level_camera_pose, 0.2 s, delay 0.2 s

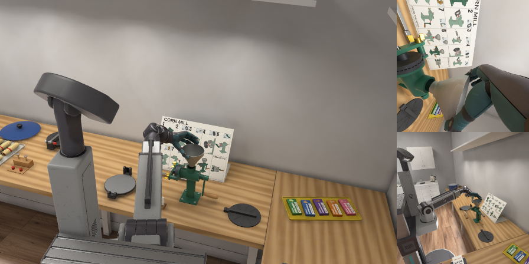R 18 991 1496, 78 58 -23, 28 1 96, 93, tips 15 -13 121, 22 106 118, 4 105 123, -12 99 119, -28 98 100. Base. Camera 1285, 3 51 86, 100 -5 0
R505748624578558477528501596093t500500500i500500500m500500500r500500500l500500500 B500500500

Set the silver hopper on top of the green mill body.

R504748624578558477528501596089t497509500i500490503m500492501
